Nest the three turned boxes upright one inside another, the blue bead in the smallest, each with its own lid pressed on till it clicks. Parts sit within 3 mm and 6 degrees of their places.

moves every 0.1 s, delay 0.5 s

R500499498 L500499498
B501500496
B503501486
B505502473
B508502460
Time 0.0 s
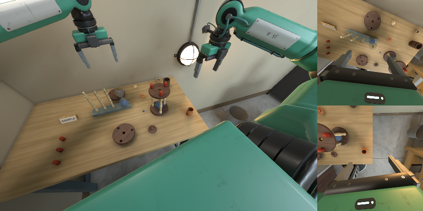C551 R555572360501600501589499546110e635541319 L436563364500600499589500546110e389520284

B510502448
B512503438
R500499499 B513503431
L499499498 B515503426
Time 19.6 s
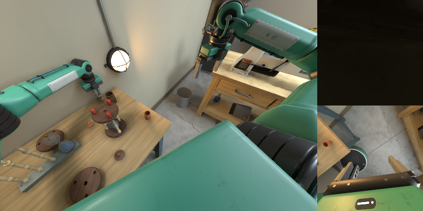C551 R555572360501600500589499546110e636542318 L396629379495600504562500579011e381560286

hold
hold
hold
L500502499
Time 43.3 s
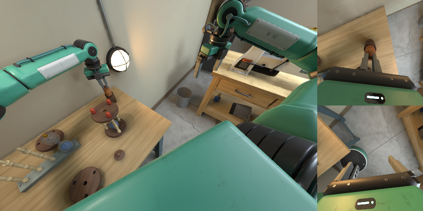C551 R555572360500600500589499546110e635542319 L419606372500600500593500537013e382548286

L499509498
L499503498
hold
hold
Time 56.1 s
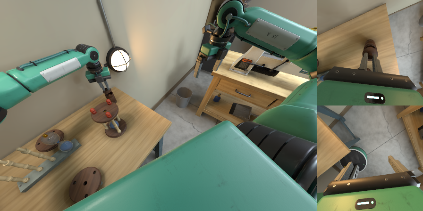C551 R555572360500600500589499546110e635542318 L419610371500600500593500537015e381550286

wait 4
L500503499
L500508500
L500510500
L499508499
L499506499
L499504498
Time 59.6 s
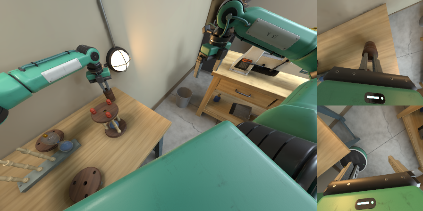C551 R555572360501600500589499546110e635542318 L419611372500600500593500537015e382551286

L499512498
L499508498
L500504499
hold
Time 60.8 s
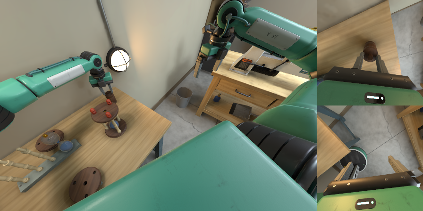C551 R555572360500600500589499546110e635542319 L419618372500600500593500537040e382555286

L499458498500500500540
L499457498500500500540
L500463499500500500530
L500473499e504487501
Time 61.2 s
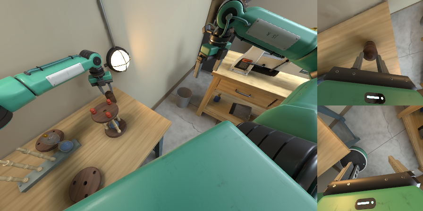C551 R555572360501600500589499546110e635542318 L419615372500600500593500537040e382553286

L500484498e504490502
L499492498
hold
hold
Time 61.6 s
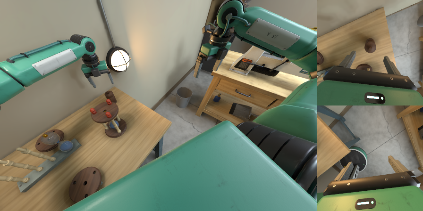C551 R555572360501600500589499546110e635542319 L419599372500600500593500537098e382546286

hold
hold
hold
hold
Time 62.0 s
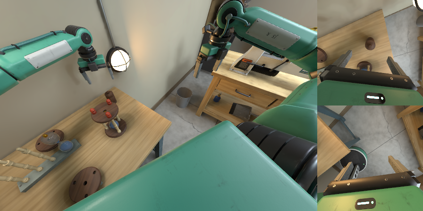C551 R555572360501600500589499546110e635542319 L419593372500600500593500537110e383541286

hold
hold
hold
L500499499
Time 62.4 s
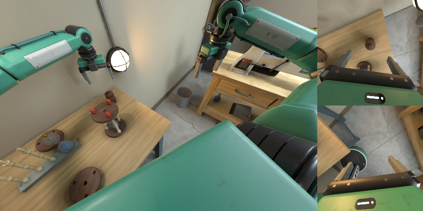C551 R555572360501600500589499546110e635542319 L419593372500600500593500537110e383541286

hold
hold
hold
hold
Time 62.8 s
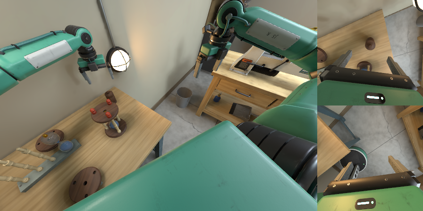C551 R555572360501600500589499546110e635542319 L419593372500600500593500537110e383541286

done
